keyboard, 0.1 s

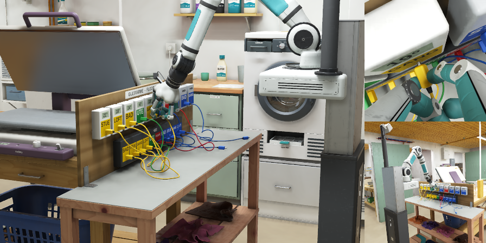R -106 383 2269, -44 83 33, 85 51 -13, 39, tips 0 28 100, 11 2 142, 16 22 108, -16 22 108, -14 0 145. Base. Camera 562, 0 18 98, 100 0 0

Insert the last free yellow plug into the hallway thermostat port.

> x1
